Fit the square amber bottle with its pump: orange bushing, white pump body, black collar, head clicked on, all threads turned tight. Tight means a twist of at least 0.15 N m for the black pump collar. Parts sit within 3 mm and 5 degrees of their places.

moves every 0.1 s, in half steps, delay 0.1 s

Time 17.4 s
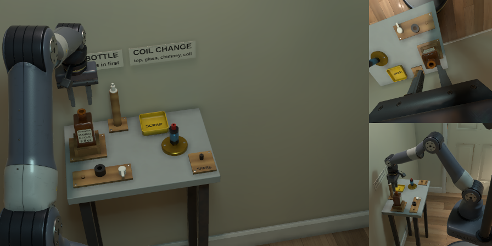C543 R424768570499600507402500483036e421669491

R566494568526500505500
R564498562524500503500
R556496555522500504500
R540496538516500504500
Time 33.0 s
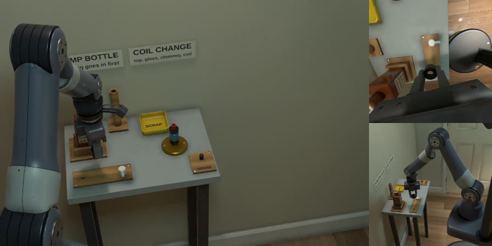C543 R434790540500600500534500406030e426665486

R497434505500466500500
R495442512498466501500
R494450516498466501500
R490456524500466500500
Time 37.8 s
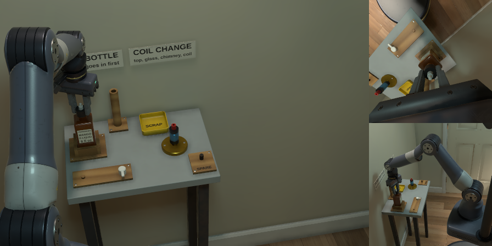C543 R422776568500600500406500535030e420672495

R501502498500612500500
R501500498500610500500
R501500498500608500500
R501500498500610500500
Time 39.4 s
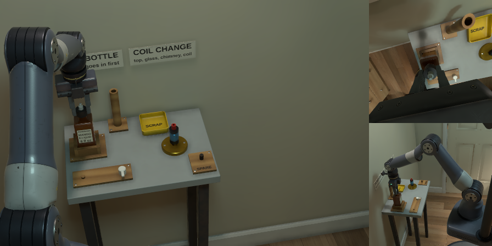C543 R422776567500600500598500522030e420672495

hold
hold
R500500500500492500500
R500500500500454500500
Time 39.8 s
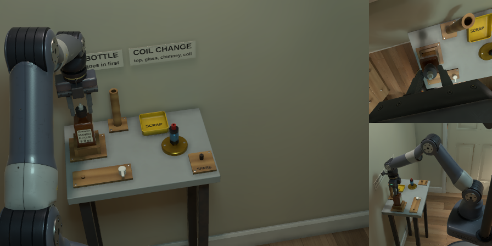C543 R422776567500600500597500523039e420672495

R501498498500414500500
R501498498500394500500
R501498498500392500500
R501498498500392500500
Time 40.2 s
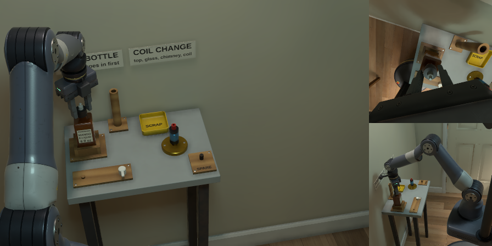C543 R422776567501600500564500577039e420673496

R501498498501392502500
R499498498501392502500
R499498498500392500500
R499498498500390500500
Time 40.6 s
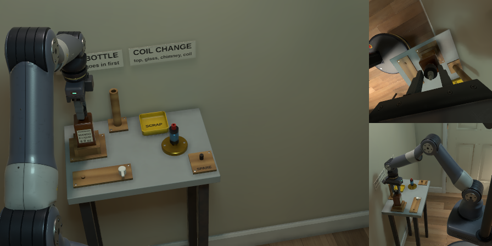C543 R422776567500600500487500599039e420672496

R501500498500392500500
R501500498500392500500
R501498498500390500500
R501498498500392500500
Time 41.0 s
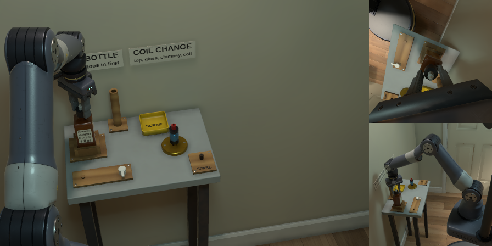C543 R422776567500600500425500566039e420673496

R502498499500392500500
R502498499501392502500
R501498498501390502500
R501498498500392500500
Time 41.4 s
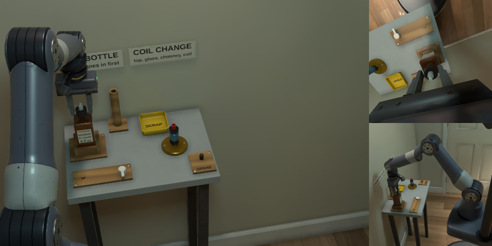C543 R422776567500600500402500479039e420673496

R499498498502392499500
R499500498502390499500
R501498498500392500500
R501498498500392500500
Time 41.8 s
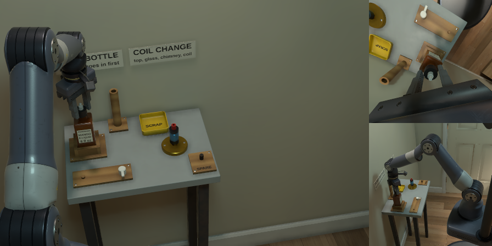C543 R422776567500600500449500414039e420672495

R501498498500390500500
R499498498500390500500
R499498498500392500500
R501500498500392500500
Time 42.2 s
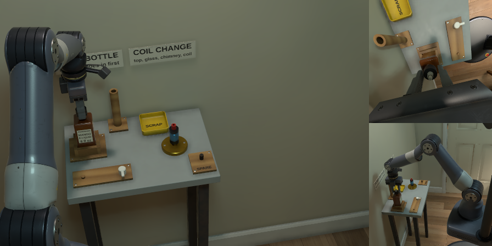C543 R422776567500600500520500402039e420673496

R501500498500392500500
R501498498501392502500
R499498498501400502500
R502498499502438499500
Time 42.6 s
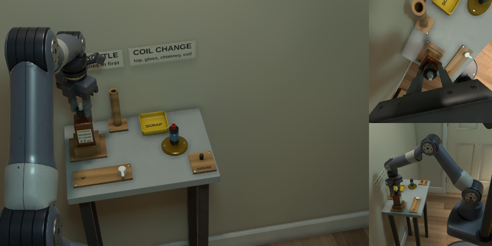C543 R422776567500600500585500448039e420673496

R502498499502478499500
hold
R501498498500500500492
hold
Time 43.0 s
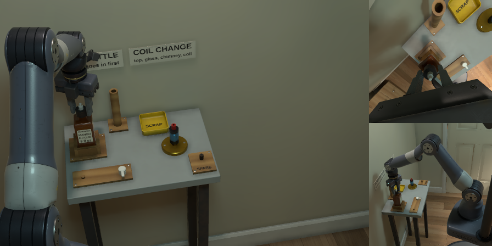C543 R422776568500600500597500474037e420672496

R499498498500502500492
hold
hold
R501502498500500500492
R501504498500506500500
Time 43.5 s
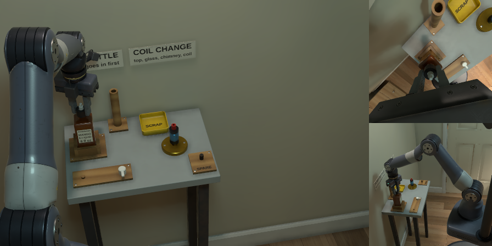C543 R422776568501600500596500473031e420672496

R501506498500546500500
R501506498500588500500
R501504498501604502500
R501504498501608502500
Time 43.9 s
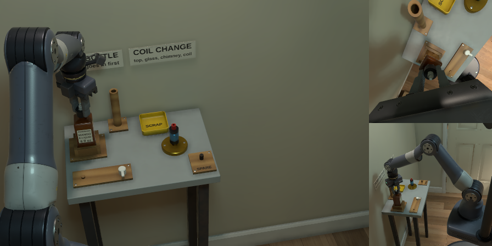C543 R422776568501600500576499435030e420673496

R501504498500612500500
R501504498500610500500
R501504498500610500500
R501504498500610500500
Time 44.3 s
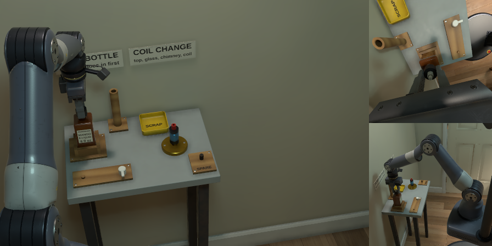C543 R422776567501600500503500400030e420673496

R501504498500610500500
R503504497500610500500
R503504497500610500500
R503504497500610500500
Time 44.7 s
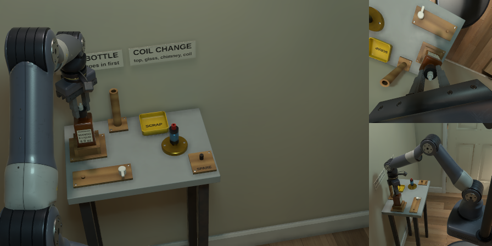C543 R422776567500600500429500430030e420673496

R501502498500610500500
R501502498500610500500
R503502497499610498500
R503502497499610498500
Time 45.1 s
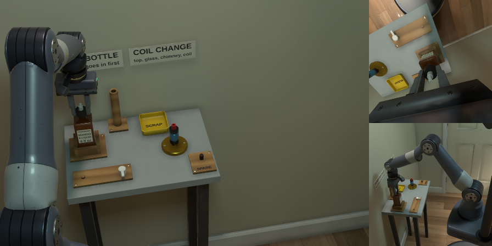C543 R422776568500600500400500505030e420673496

R503502497499610498500
R503502497499610498500
R503502497499612498500
R503502497499610498500
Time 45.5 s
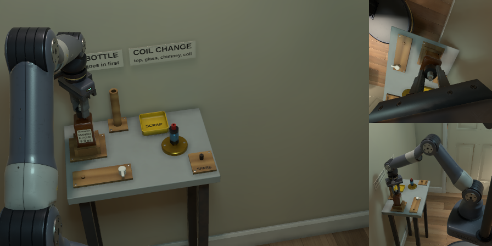C543 R422777568500600500428500570030e420673496

R503502497498608499500
R501502498498610501500
R501500496500610500500
R501500496500608500500
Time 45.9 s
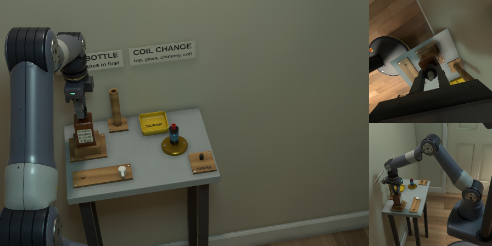C543 R422777568500600501514499599030e420673496

R501500498498610501500
R501500498498610501500
R501500498498608501500
R501500498498600501500
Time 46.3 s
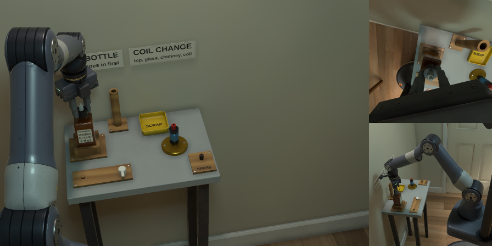C543 R422777568500600500582500557030e420673496

R501500498500564500500
R501500498500522500500
hold
hold
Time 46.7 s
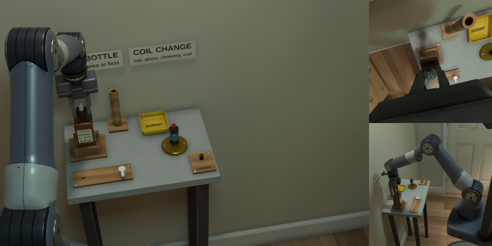C543 R422777568500600500598500522030e420673496

R501500498500500500510
R501500498500500500509
hold
hold
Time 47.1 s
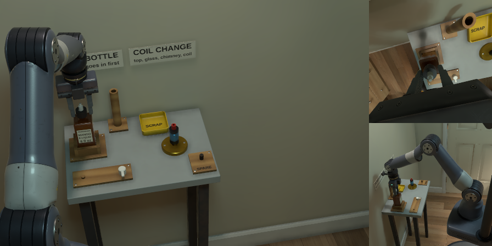C543 R422777567500600500598500522039e420673496

R499498498500476500500
R499498498500434500500
R501498498500406500500
R501498498500398500500
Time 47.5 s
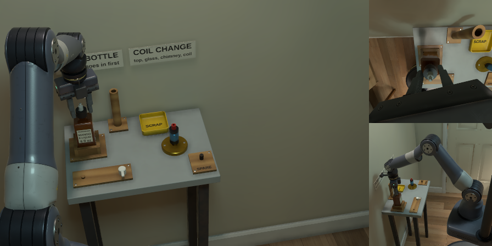C543 R422777567500600500585500552039e420673496

R501498498500398500500
R499498498501396502500
R499498498501398502500
R501498498500398500500
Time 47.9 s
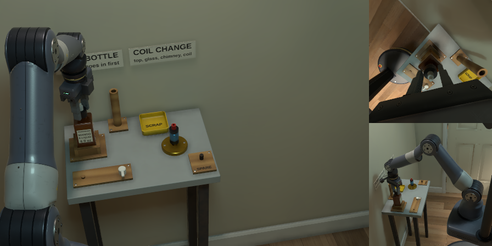C543 R422777567500600500524500597039e420673496

R501498498500396500500
R501498498500396500500
R501500498500396500500
R499500498501398502500
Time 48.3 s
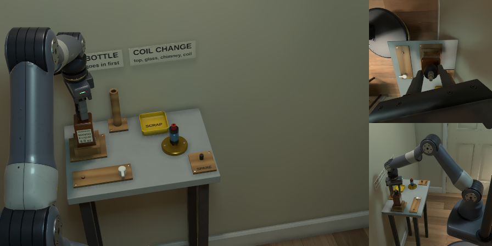C543 R422777567500600500448500585039e420673496

R499498498501398502500
R502498499500398500500
R501498498500398500500
R501498498500396500500
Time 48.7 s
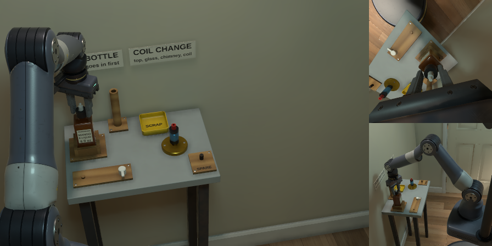C543 R422777567500600500403500524039e420673496

R501498498502422499500
R501498498502462499500
R499498498500490500500
hold
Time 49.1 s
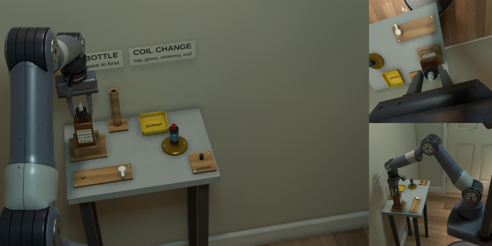C543 R422777567500600500402500479039e420673496

R501500498500500500492
hold
hold
R501498498500500500492
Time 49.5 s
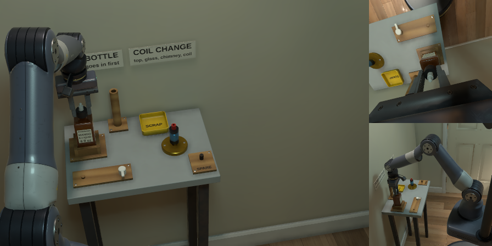C543 R422777567500600500402500478031e420673496

hold
R500498500500500500492
hold
R501500498
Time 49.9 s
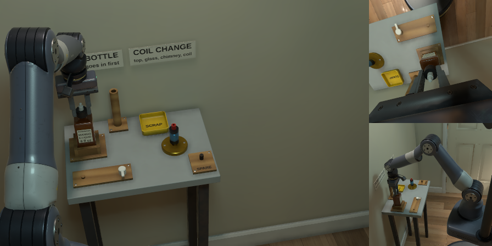C543 R422777567501600500402500478030e420673496

R501500498501526502500
R501500498501570502500
R499500498500598500500
R499500498500608500500
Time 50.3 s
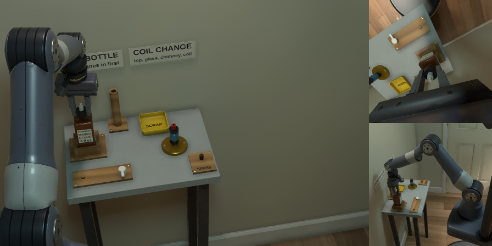C543 R422777567500600500401500512030e420673496

R501500498500608500500
R501500498500608500500
R501500498500594500500
R501500498500572500500
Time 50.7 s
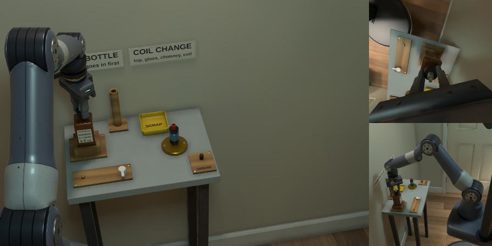C543 R422777567500600500440500580030e420673496

R503500497500546500500
R503498497500528500500
R503498497500516500500
hold
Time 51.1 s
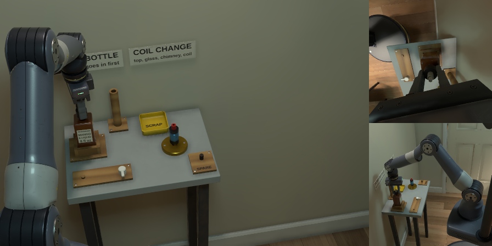C543 R422777568500600500466500594031e420673496

hold
R501498498499502498510
hold
R501498498500500500500
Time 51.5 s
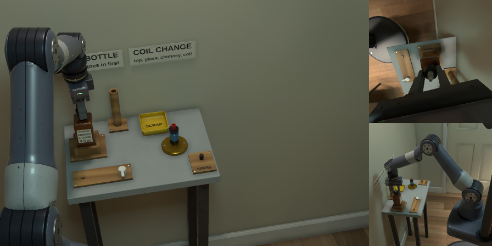C543 R422777567500600500468500595037e420673496

hold
R501496498
R501486498
R501470498
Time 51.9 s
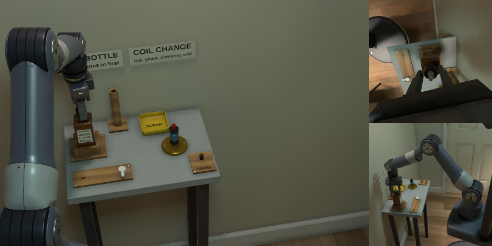C543 R422777567500600500468500595040e420673496

R503448497
R507434494
R514446483500490500500
R526468474500478500500
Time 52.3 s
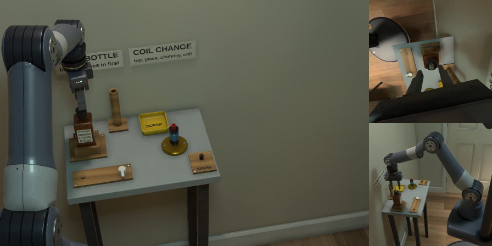C543 R423767567500600500468500595040e420669492

R537486464500470500500
R544500458500466500500
R547508455500464500500
R549510454500464500500
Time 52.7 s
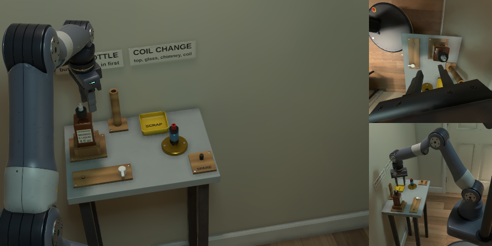C543 R430763560500600500449500586040e423664486

R547510455500464500500
R545510455500464500500
R542516459500462500500
R537520464500464500500
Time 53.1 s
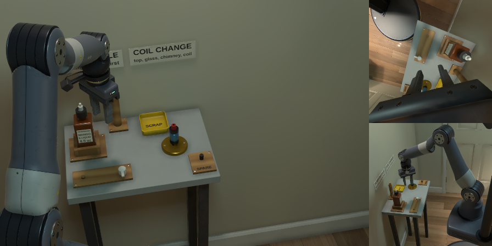C543 R440766550500600500427500569040e427661480

R533526470499464498500
R528532473499464498500
R522538477500464500500
R520544482500464500500
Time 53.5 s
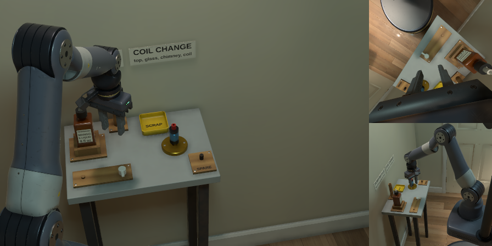C543 R448773543500600500409500543040e430661479

R513550488500464500500
R508554491500464500500
R505558494500464500500
R503562497500462500500
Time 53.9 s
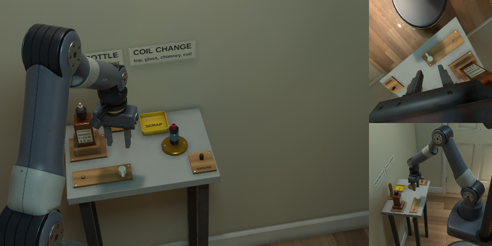C543 R451785541500600500401500516040e433664484

R499564498502464499500
R499560498502466499500
R499548498500472500500
R501534498500480500500
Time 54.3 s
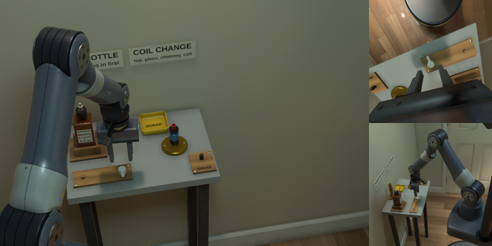C543 R451798540500600500401500489040e436671491

R499516498
R499504498500498500500
hold
hold
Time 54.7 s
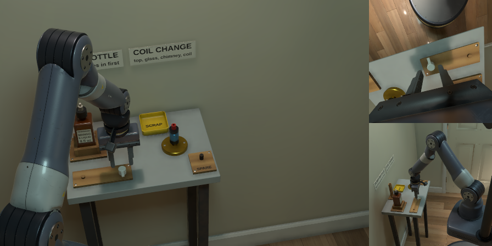C543 R451802540500600500402500482040e437674494

R499506498
R499516498
R499524496
R499530496
R499526498
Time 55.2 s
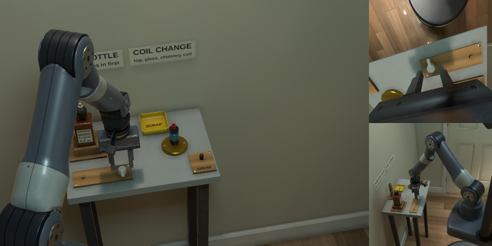C543 R451805540500600500402500483040e437676496

R500518500
R499510498
hold
hold
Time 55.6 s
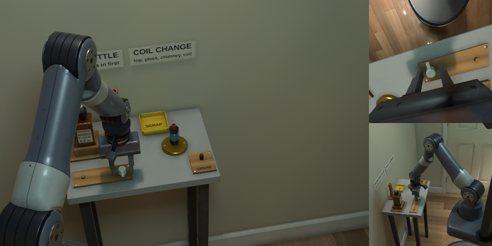C543 R451810540500600500402500483040e438679498

R500498500500500500460
hold
hold
hold
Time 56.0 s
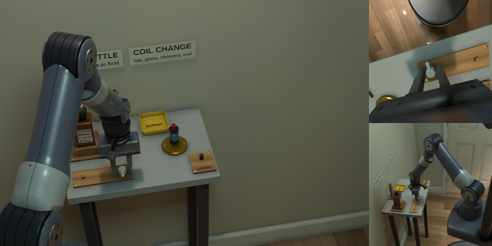C543 R450810540500600500402500483027e438679499

hold
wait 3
R501486498
R501470498
R499446498
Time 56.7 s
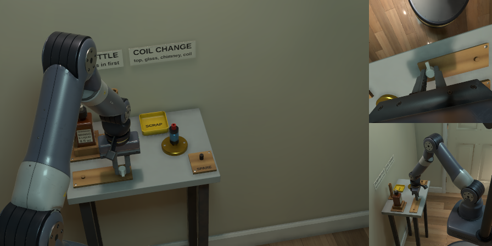C543 R451809540500600500402500483021e438678498

R499426498
R499408498
R499402498
R498398499
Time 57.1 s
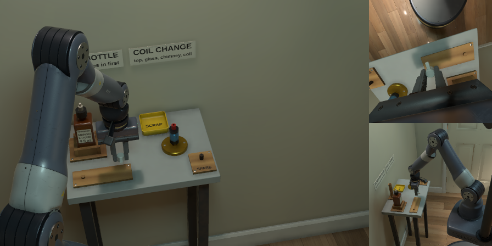C543 R451793540500600500402500483021e435669489

R496398501500502500500
R486404515
R471414527
R452434543
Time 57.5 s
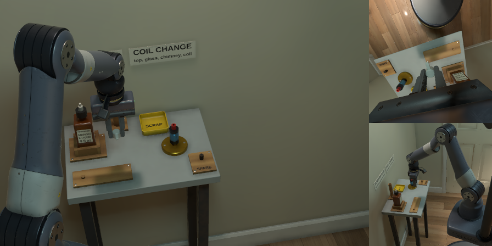C543 R449771542500600500401500484021e431660478

R438456558
R430480566
R428494569
R431498564
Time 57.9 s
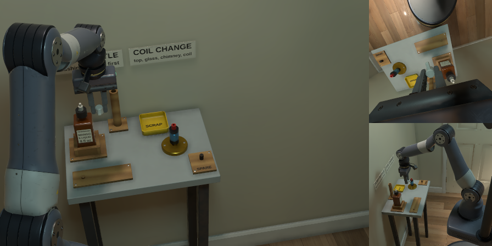C543 R436761554501600500401501484021e425661481

R440500557
R457500540
R475500522501502502500
R490498507
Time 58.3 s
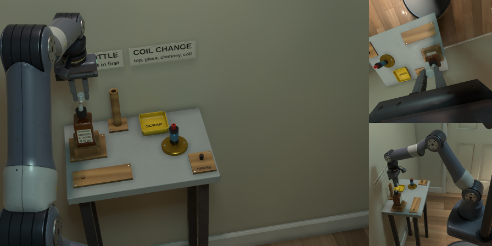C543 R423761566501600499401501484021e420667489

R498498501
hold
hold
R501508498
R502518499
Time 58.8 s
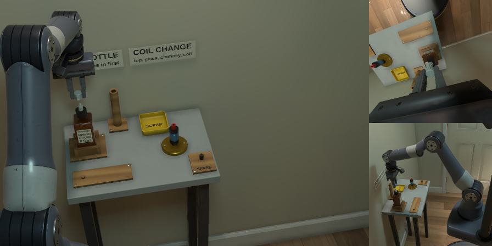C543 R422761567500600500401500485021e420668490

R502524499500498500500
R501524498
R501520498
R500514500502500499500
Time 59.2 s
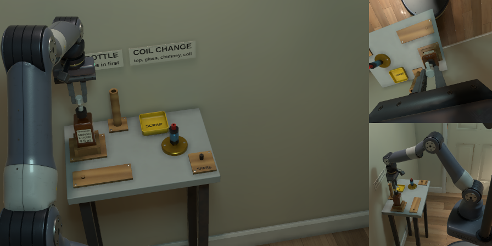C543 R422765568500600499401500484021e420669492

R501514498
R501518498
R501524498
R501530498
